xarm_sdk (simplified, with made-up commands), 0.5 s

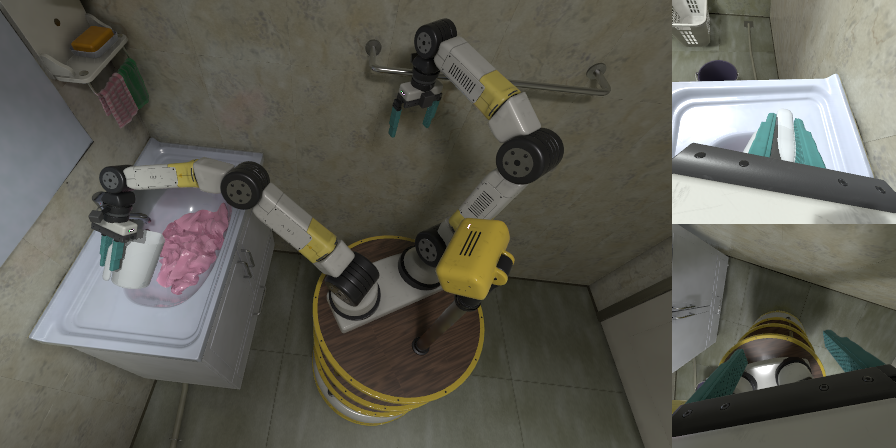R 376 -153 1323, 0 0 -100, 0 -100 0, 110. L 405 787 1076, -44 49 -75, 74 67 0, 24. Camera -256 407 1978, 50 -27 -83, -41 -91 5
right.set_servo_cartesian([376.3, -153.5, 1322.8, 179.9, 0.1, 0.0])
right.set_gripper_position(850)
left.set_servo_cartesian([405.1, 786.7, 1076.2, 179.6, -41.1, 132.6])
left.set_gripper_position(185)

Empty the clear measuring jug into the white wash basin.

right.set_servo_cartesian([376.6, -153.4, 1322.7, 180.0, 0.1, 0.0])
left.set_servo_cartesian([411.9, 779.9, 1077.8, 180.0, -46.0, 132.4])
left.set_gripper_position(1)
